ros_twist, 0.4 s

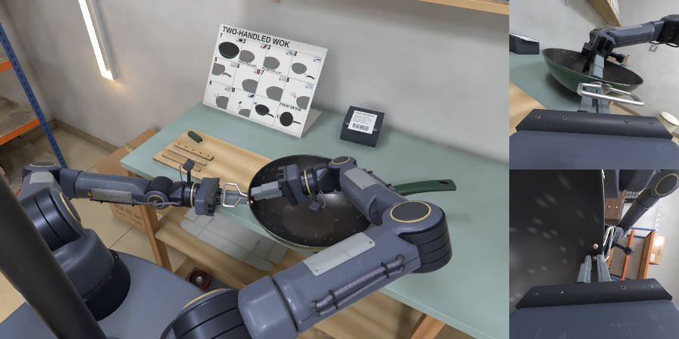R 458 -32 84, -45 83 -35, -30 23 93, 10. L 440 -4 67, 45 -89 -1, -88 -44 19, 7. Base. Camera -97 -351 746, 64 38 -67, 51 -86 0

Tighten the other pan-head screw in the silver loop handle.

right_twist: {linear: {x: -0.011, y: 0.014, z: -0.007}, angular: {x: 0.00, y: 0.00, z: 0.00}}
right_gripper: {position: 0.010}
left_twist: {linear: {x: 0.005, y: -0.007, z: 0.003}, angular: {x: 0.00, y: 0.00, z: 0.00}}
left_gripper: {position: 0.005}
cmd_vel: {linear: {x: 0.000, y: 0.000}, angular: {z: 0.000}}
